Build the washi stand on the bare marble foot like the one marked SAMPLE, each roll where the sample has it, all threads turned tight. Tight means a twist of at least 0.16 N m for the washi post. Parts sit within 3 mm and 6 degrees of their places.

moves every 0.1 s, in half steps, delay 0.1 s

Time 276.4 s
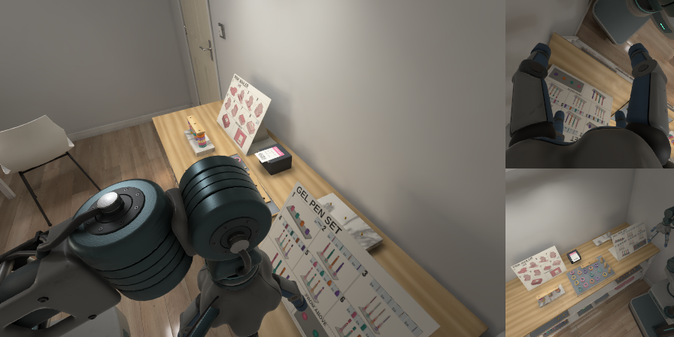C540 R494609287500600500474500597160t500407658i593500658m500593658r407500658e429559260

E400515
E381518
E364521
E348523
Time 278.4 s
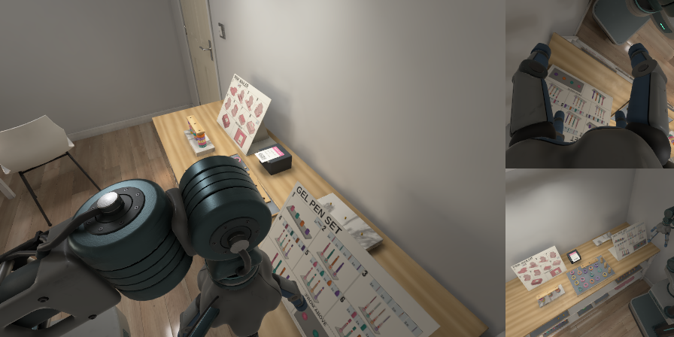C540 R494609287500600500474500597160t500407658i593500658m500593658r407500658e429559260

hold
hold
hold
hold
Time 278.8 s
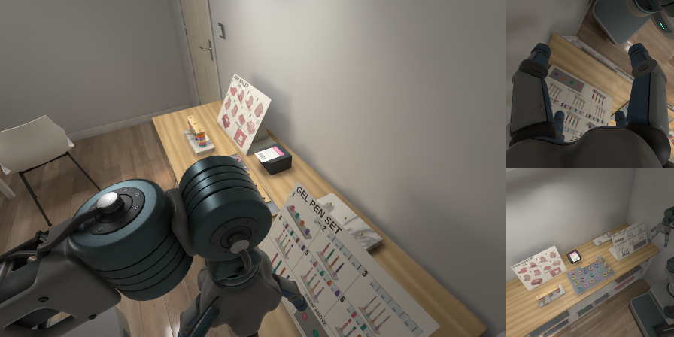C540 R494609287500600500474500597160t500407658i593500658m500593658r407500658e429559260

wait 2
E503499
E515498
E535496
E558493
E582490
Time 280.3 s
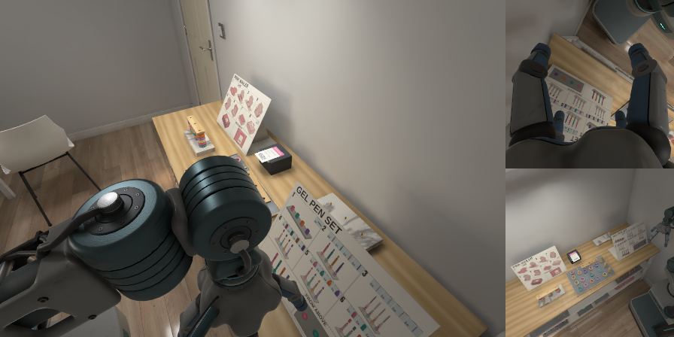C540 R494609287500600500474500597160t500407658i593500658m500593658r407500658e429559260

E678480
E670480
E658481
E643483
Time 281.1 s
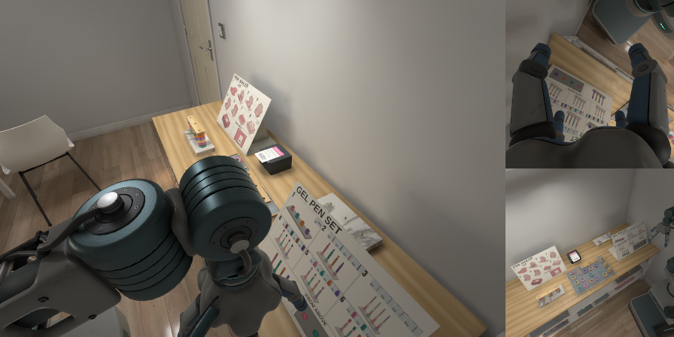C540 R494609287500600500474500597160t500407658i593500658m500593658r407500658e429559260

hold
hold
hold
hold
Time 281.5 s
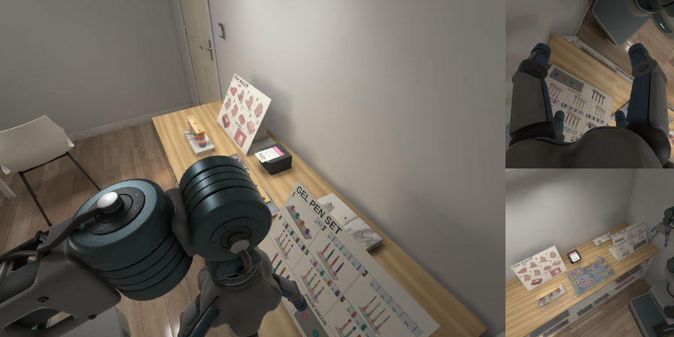C540 R494609287500600500474500597160t500407658i593500658m500593658r407500658e429559260

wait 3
R500498500
R500488500e500488500
R500472500e500472500
R500458500e500460500
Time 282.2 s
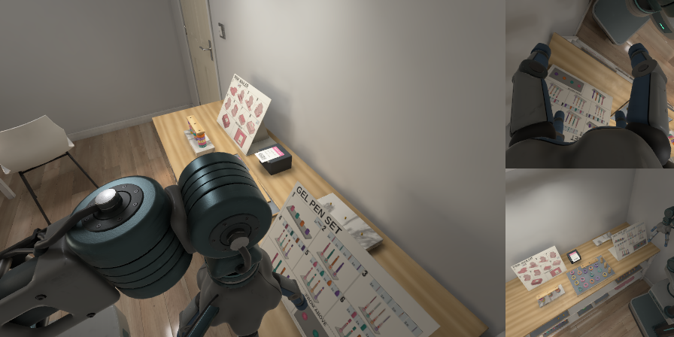C540 R494607287500600500474500597160t500407658i593500658m500593658r407500658e429559260

R500452500e502456501
R500454500e500456500
R500466500e498460499
R500484500e498476499
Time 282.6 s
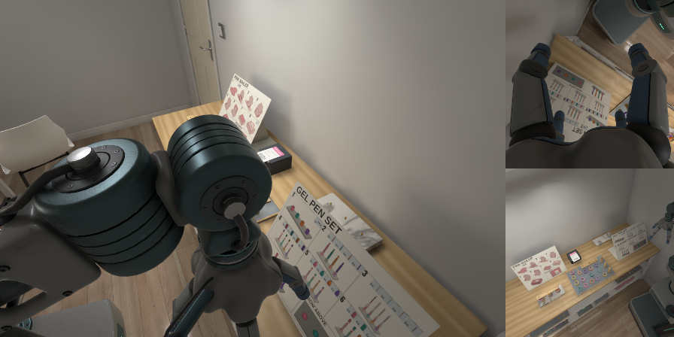C540 R494597287500600500474500597160t500407658i593500658m500593658r407500658e429550260

hold
hold
hold
hold
hold
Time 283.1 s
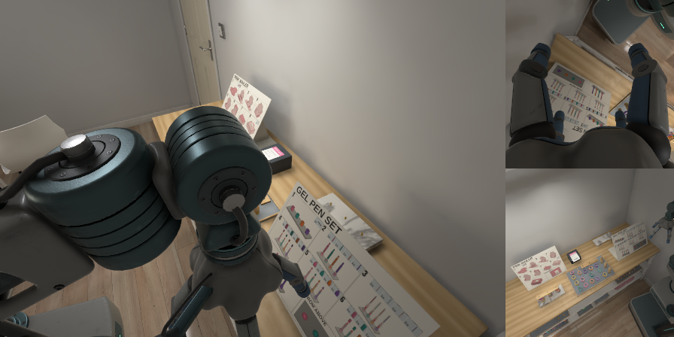C540 R494596287500600500474500597160t500407658i593500658m500593658r407500658e429547260

B497500502
B487500508
B474500518
B461499528
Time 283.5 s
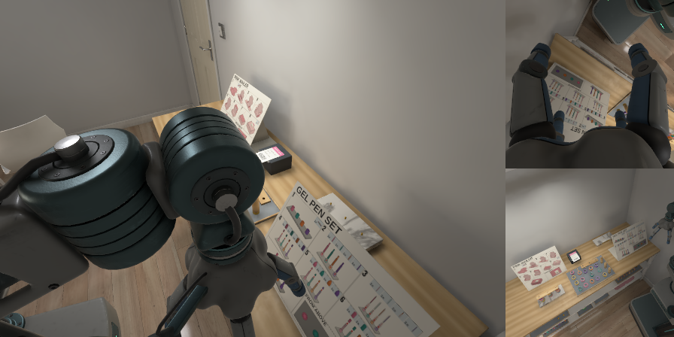C540 R491597287499600500473500596160t500407658i593500658m500593658r407500658e427547260

R496498501 B450498535
B443498538
B440498538
B440498539
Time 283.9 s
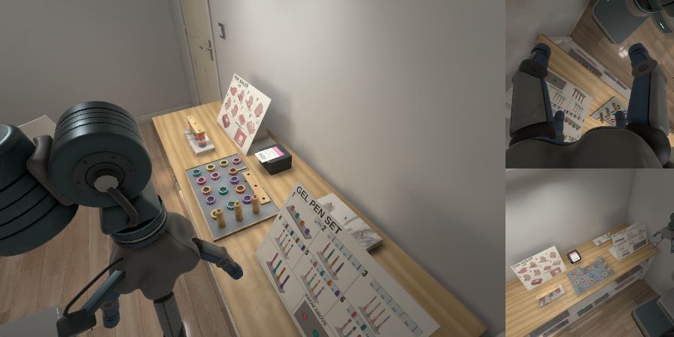C540 R466596292500600500463500593160t500407658i593500658m500593658r407500658e408547258

R500500500 B443498537
B450498533
B459499526
B471499517
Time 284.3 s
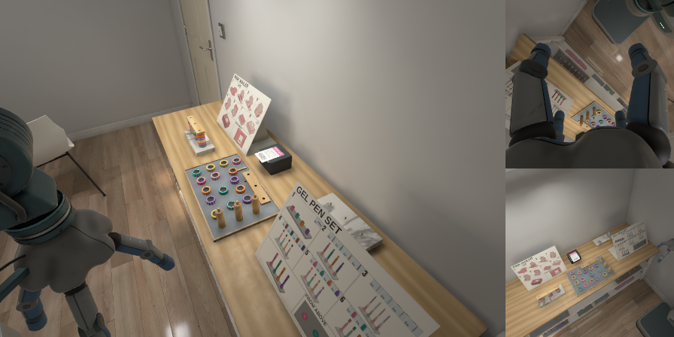C540 R439596294500600500453500588160t500407658i593500658m500593658r407500658e384547253

R506502499 B485500508
B500500507
R504502500 B514500515
B527500531
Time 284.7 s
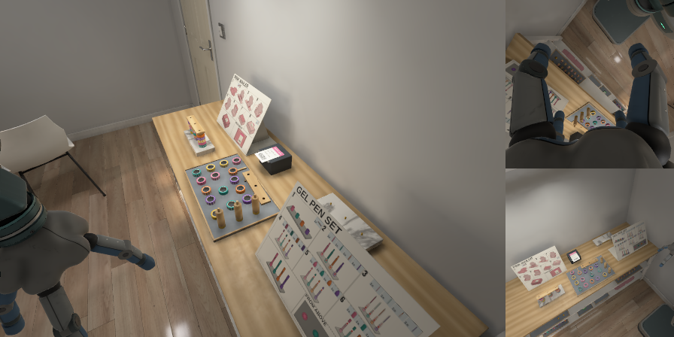C540 R434596294500600500450500587160t500407658i593500658m500593658r407500658e377547251

R499500504 B539501546
B549502559
B556503567
R500500503 B561504572
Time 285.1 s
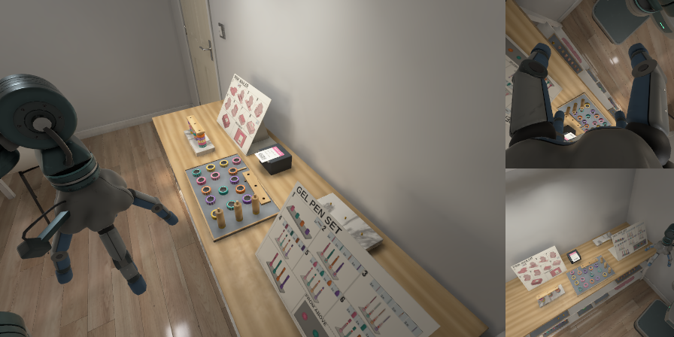C540 R440596318500600500438500579160t500407658i593500658m500593658r407500658e389547265

B563504573
R500500503 B562504571
B558504567
B551504559
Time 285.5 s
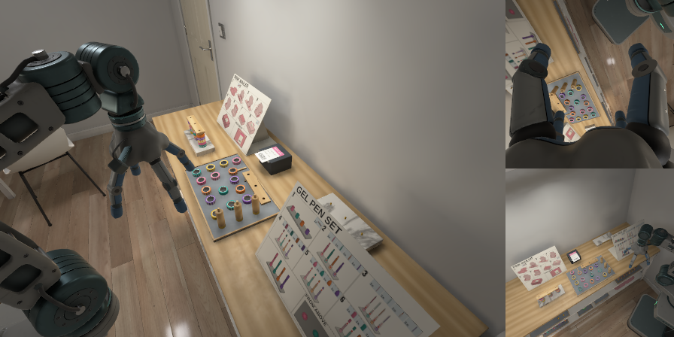C540 R443596351500600500425500566160t500407658i593500658m500593658r407500658e404547293

B541503547
B530502532
R500498496 B518501517
R502500495 B508501503
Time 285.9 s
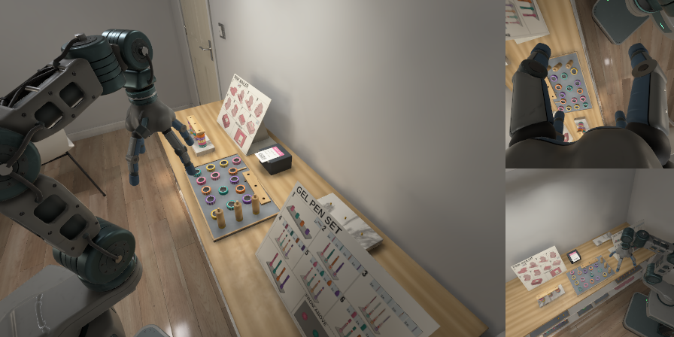C540 R440596378500600499415500553160t500407658i593500658m500593658r407500658e411547313

B506501489
B512501475
B521500460
R505502504 B529499446
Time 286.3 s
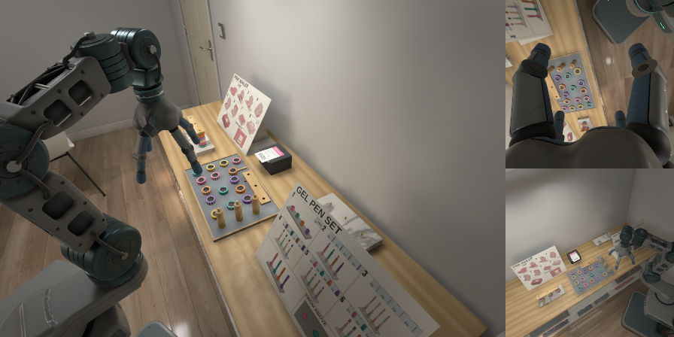C540 R444596378500600500417500555160t500407658i593500658m500593658r407500658e414547316

R504500500 B535499435
B538498429
B540498424
B541497421
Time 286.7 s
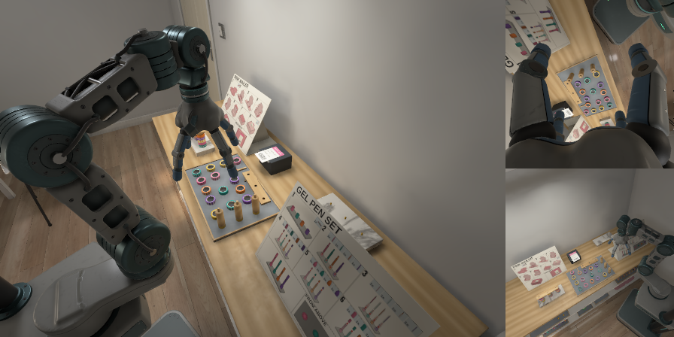C540 R469596377500600500427500568160t500407658i593500658m500593658r407500658e427547321

B541497423
B538497428
B534498438
B528498449
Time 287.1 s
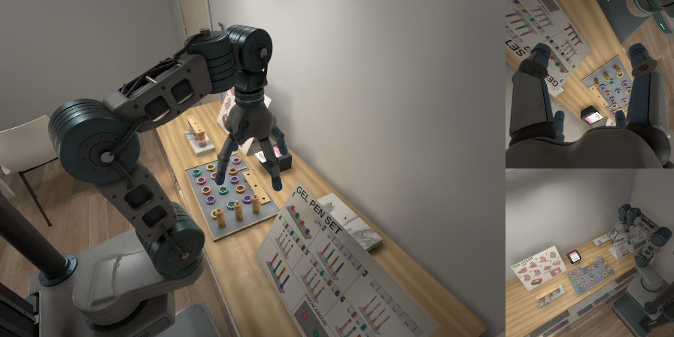C540 R501596368500600500446500584160t500407658i593500658m500593658r407500658e445547323

B522499461
B514499475
R497498501 B506499490
R496498502
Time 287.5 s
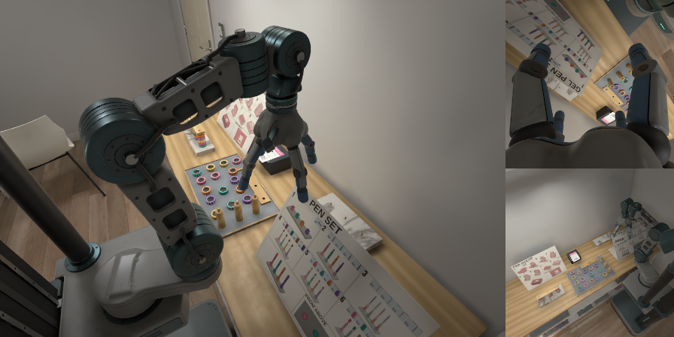C540 R514596361499600500455500589160t500407658i593500658m500593658r407500658e455547322

hold
hold
hold
hold
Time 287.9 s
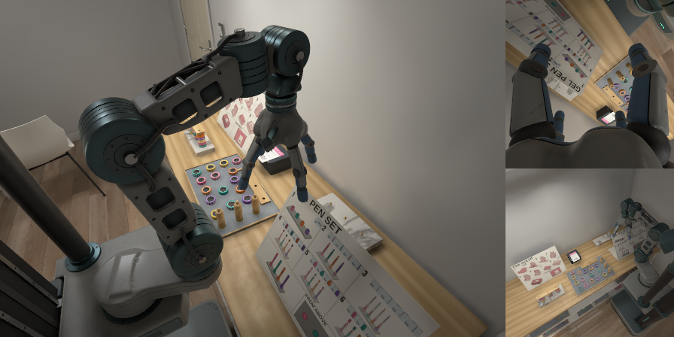C540 R513596362500600500455500589160t500407658i593500658m500593658r407500658e455547322

R495504501500498500500t500501500i499500500m500499500r501500500 B500500500
R490512506500496500500t500505502i492500503m500492503r508500503
R472530512500490500500t500504500i496500500m500496500r504500500
R456550521500482500500t500511499i489500499m500489499r511500499
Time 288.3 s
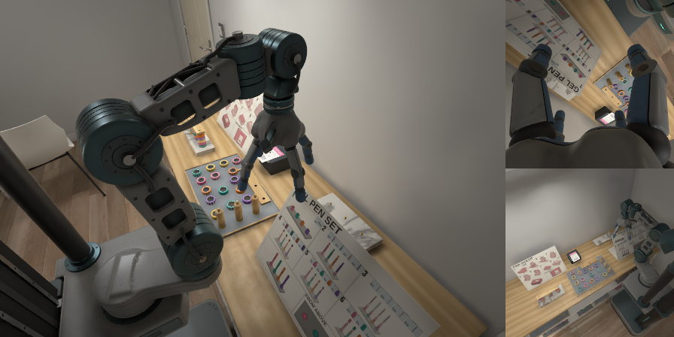C540 R511598362500600500453500588160t500409658i590500659m500590659r410500659e454547322

R442570533501474498500
R434582543500470500500t500510499i491500499m500491499r509500499
R434588555500468500500t500512500i489500500m500489500r511500500
R441588563500468500500t500513500i488500500m500488500r512500500
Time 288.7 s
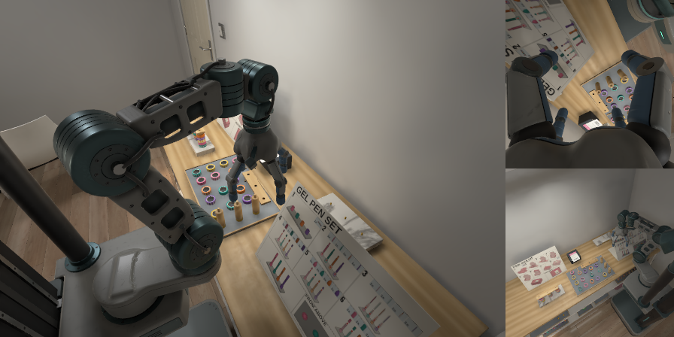C540 R499613370500600499437500578139t500421657i579500658m500579658r421500658e450549318

R452588572502466501500t500513500i488500500m500488500r512500500
R464588579502466501500t500512500i489500500m500489500r511500500
R480588583502468501500t500512500i489500500m500489500r511500500
R494588587502468501500t500512500i489500500m500489500r511500500
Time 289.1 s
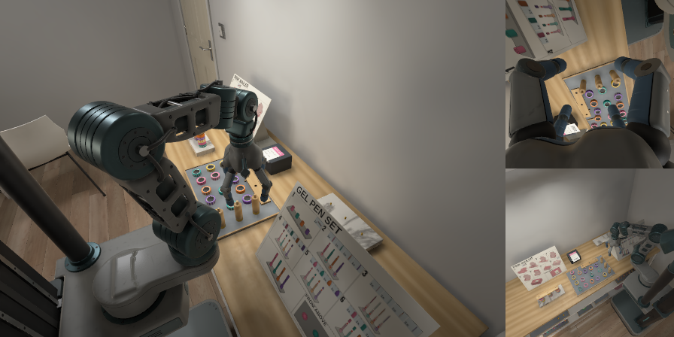C540 R491629383500600499422500563113t500436657i567500658m500567658r433500658e453548324

R509588586502468501500t500512500i489500500m500489500r511500500
R520586583503468499500t500512500i488500500m500488500r512500500
R524576571503472499500t500512500i488500500m500488500r512500500
R525562558503478499500t500512500i488500500m500488500r512500500
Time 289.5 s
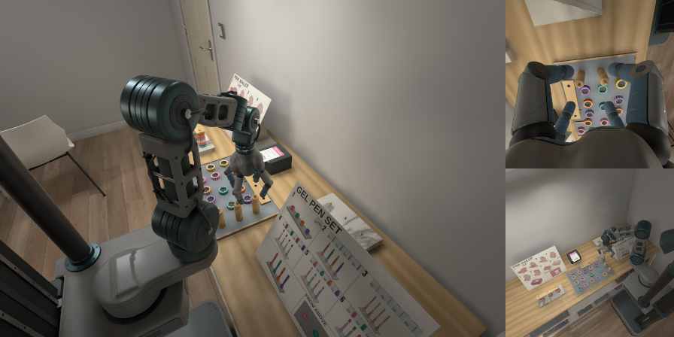C540 R492650402499600499409500541081t500452657i553500658m500553658r447500658e463547345

R520540537503486499500t500511500i488500500m500488500r512500500
R512520519t500505500i487500500m500487500r513500500
R505506507501498498500t500504500i494500500m500494500r506500500
Ri494500500m500494500r506500500
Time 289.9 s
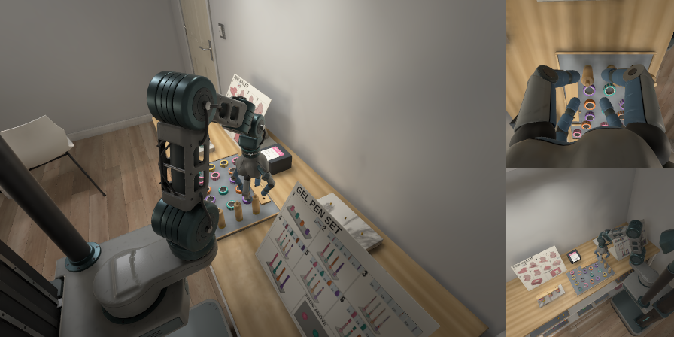C540 R495657408499600499405500533058t500464657i540500658m500540658r460500658e468549357

R502500501t500506499i493500498m500493498r507500498
Rt500501500i498500500m500498500r502500500
Rt500499500m500499500r501500500
hold
hold
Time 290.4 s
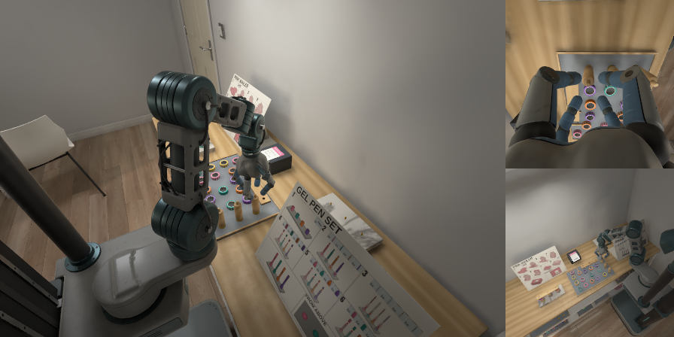C540 R495657409500600499405500532049t500466657i534500658m500534657r466500657e468549357

R502502501
R502504504
R501506505
R501512505i498500500m500499500r501500500
R502528504t500504499i493500498m500494498r506500498
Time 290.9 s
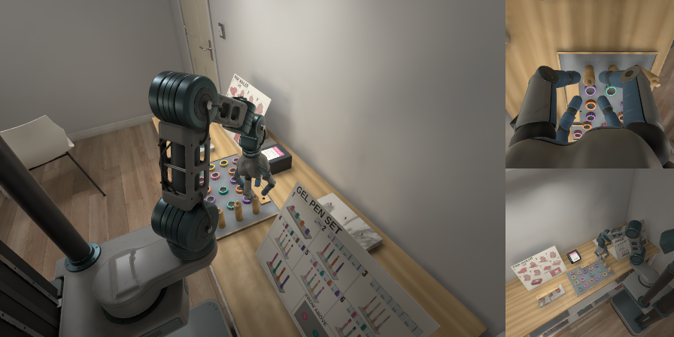C540 R495658409500600499405500532050t500465657i535500658m500534658r466500658e469550358

R502544501t500503500i497500500m500498500r502500500
R500558500t500505498i492500497m500492497r508500497
R500566500t500502501i500500501m500500501r500500501
R500564500t500504499i493500498m500494498r506500498
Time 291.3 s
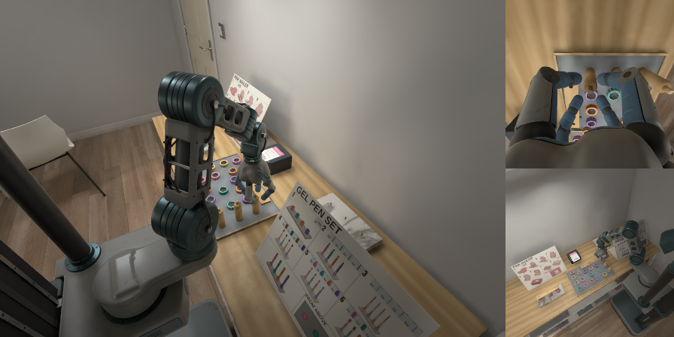C540 R496666410500600499405500532043t500469657i530500657m500530657r470500657e471552364

R501554498t500500501i502500501m500502501r498500501
R500534500503500499500m500502501r498500501
R500518500t500504501i497500501m500498501r502500501
Rt500511501i491500501m500490501r510500501
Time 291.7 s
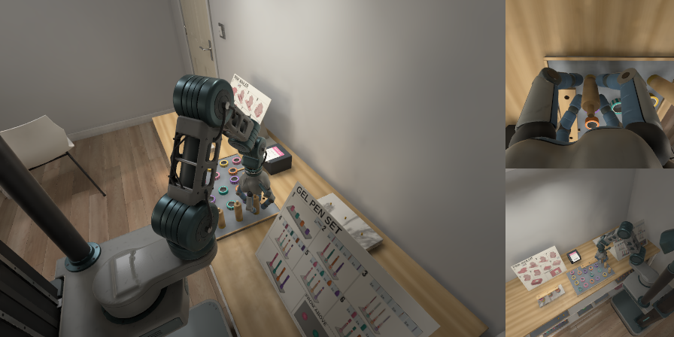C540 R496677410500600499405500532038t500471657i527500656m500528656r472500656e475556370

Rt500502499i498500499m500497499r503500499
Rt500508496i488500495m500488495r512500495
R500500500t500511493i480500490m500481490r519500490
Rt500513494i479500490m500481491r519500491
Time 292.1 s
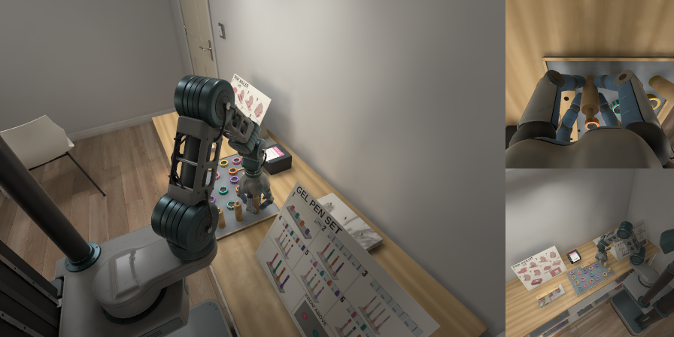C540 R496678410500600500405500532027t500477656i523500656m500523656r477500656e475556371

Rt500510496i483500492m500484493r516500493
hold
Rr515500493
hold
R500496500
R500490500
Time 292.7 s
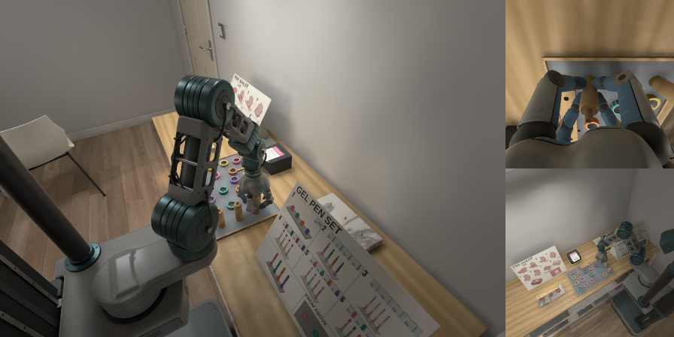C540 R496678410500600500405500532022t500479656i521500656m500520656r480500655e475556371

R500472500
R504446500
R516428504
R535422511t500511496i481500491m500483492r517500492
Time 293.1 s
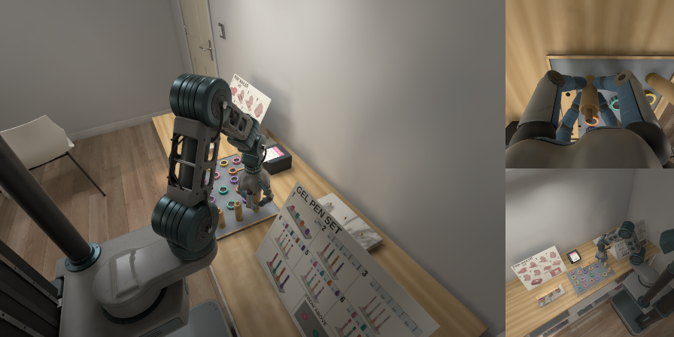C540 R496673410500600500405500532022t500479656i521500656m500520656r480500655e474554367

R559436518t500512494i479500489m500481490r519500490
R583458520t500514493i476500487m500478488r522500488
R599480520t500515492i475500486m500477487r523500487
R606494517t500515493
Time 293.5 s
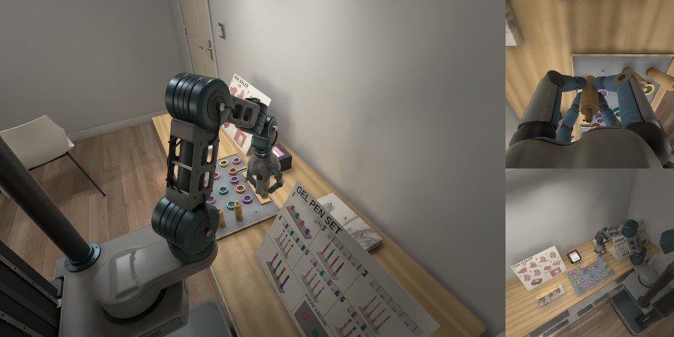C540 R507660413500600500405500532022t500479656i521500656m500520656r480500656e475553363

R608500509
R610500501
R609500491
R607500483
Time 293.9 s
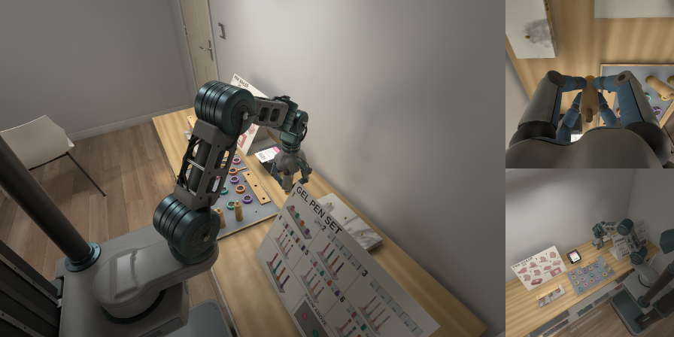C540 R529659415499600500405499532021t500480656i521500656m500520656r480500656e487560368

R604500472
R602500462
R597500452
R593498442
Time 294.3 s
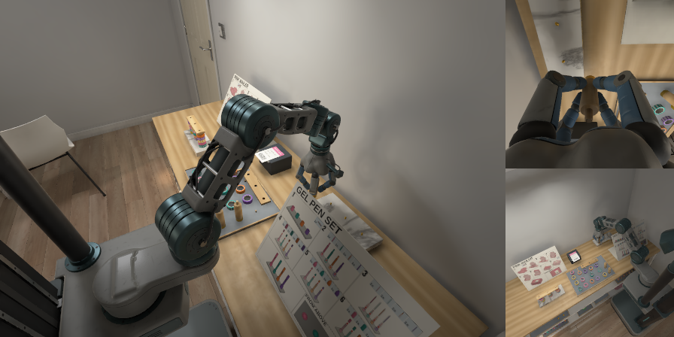C540 R551659410499600500405499532021t500480656i521500656m500520656r480500656e499568367

R585498436
R581500427
R573500420499498497500
R568500417
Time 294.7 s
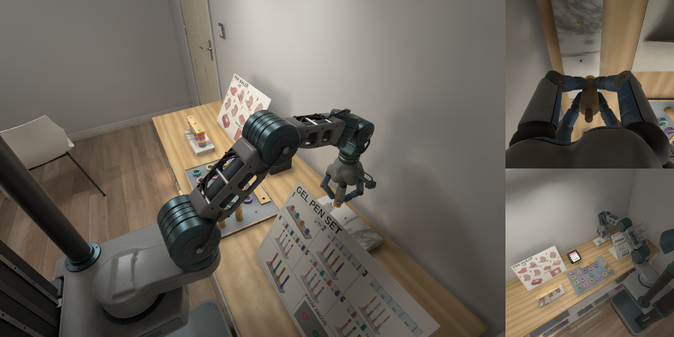C540 R567659399499600500405499532021t500480656i521500656m500520656r480500656e509575361

R556498422
R547500430
R532500449
R519498471
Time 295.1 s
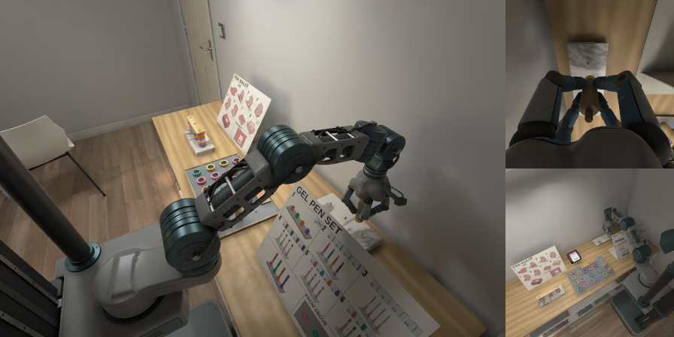C540 R581659380500600500405500532021t500480656i521500656m500520656r480500656e516579353

R507498488
hold
hold
hold
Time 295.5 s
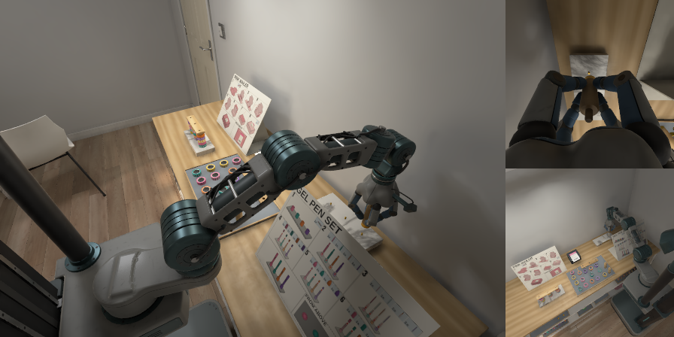C540 R584659376500600500405500531021t500480656i521500656m500520656r480500656e517580351

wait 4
R501502503
R501504505
R501508505
R501510505
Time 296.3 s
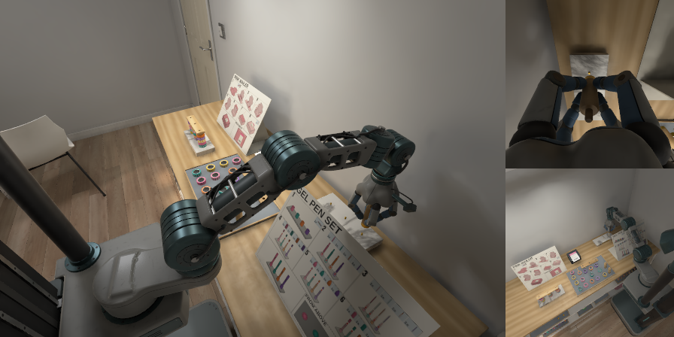C540 R584659377500600500405500532021t500480656i521500656m500520656r480500656e517581351

R501520503
R501532503
R500540500
R500540500
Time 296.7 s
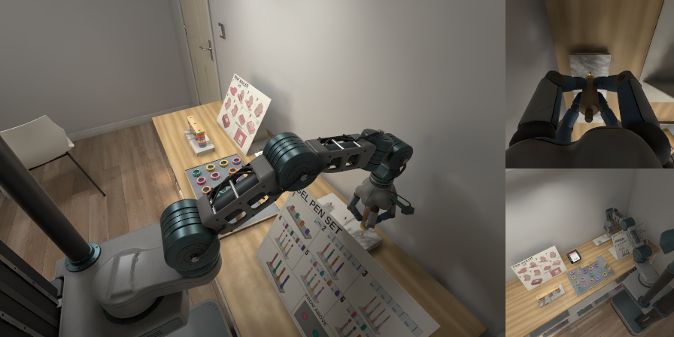C540 R584664378500600500405500532021t500480656i521500656m500520656r480500656e518583352

R500534500
R500526500
R500516500
R498510499
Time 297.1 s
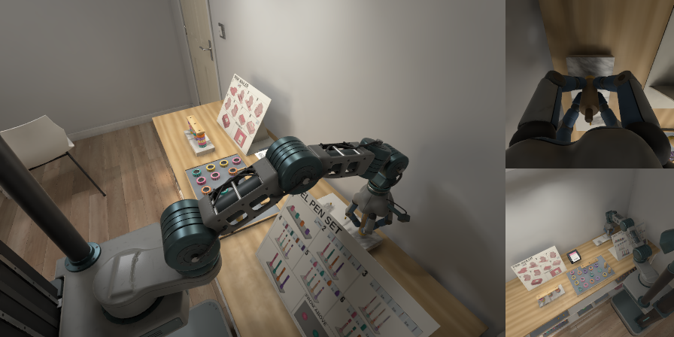C540 R584671378500600500405500532021t500480656i521500656m500520656r480500656e519586352

hold
hold
hold
R500500500
R500502500
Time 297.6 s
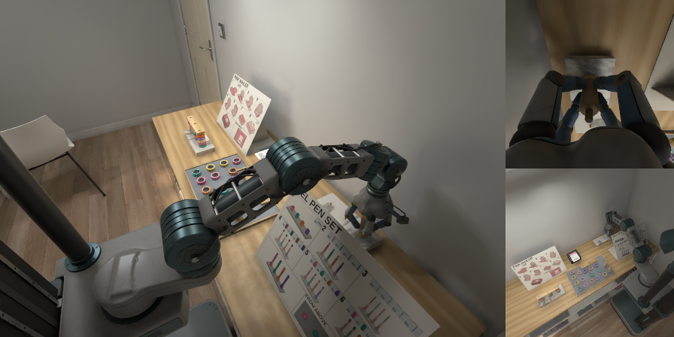C540 R584672378501600500405501532021t500480656i521500656m500520656r480500656e519586352

R500504500
R499504502t500511495i481500490m501482491r517500491
Rt500504498i493500497m500494497r506500497
Rt500499500i501500500m500501500r499500500
Rt500497500i503500500m500503500r497500500
Rt500495500i505500500m500505500r495500500
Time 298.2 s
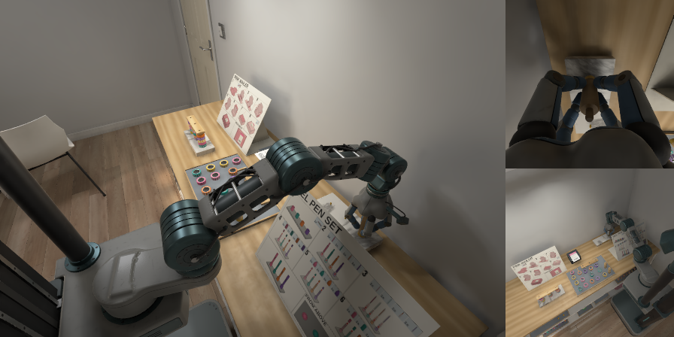C540 R584673377501600500405501532023t500478656i522500656m500521656r480500656e520586352

R500496500t500491501i509500500m500510501r490500501
R500482500t500491501i509500500
R501464498t500494501i506500501r493500501
R500454500
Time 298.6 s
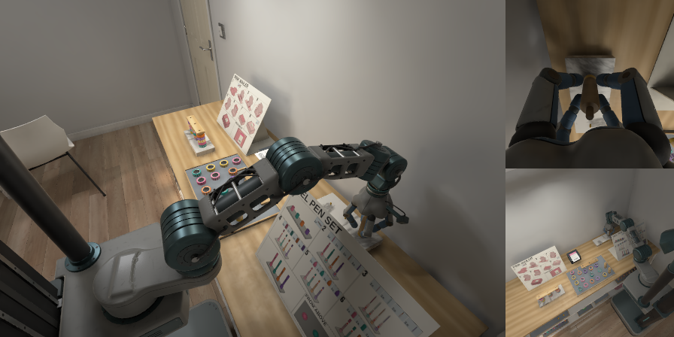C540 R584671378501600500405501531040t500470657i530500657m500529657r471500656e519586352

R500458500r498500501
R500472500t500505500i495500500m500495500r504500500
Rt500511500i488500500m500489500r511500500
R500498500499502502500t500511500i488500500r511500500
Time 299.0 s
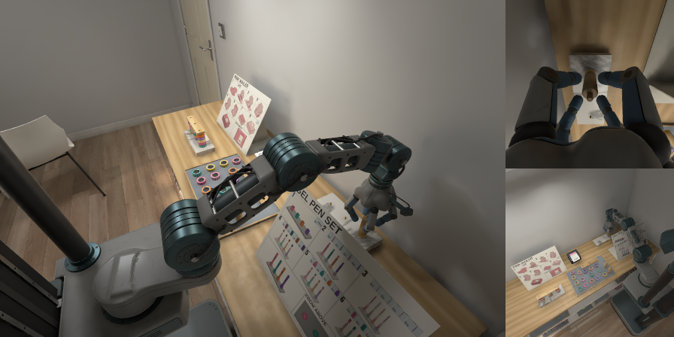C540 R584664378501600500405501532045t500468657i533500657m500532657r468500657e518583352

R498500499499504502500t500511500i488500500m500489500r511500500
R500500500500512500500t500504499i494500498m500494498r505500498
R499500502500542500500t500508496i487500493m500488494r511500494
R499502502500576500500t500511493i482500489m500483490r516500490
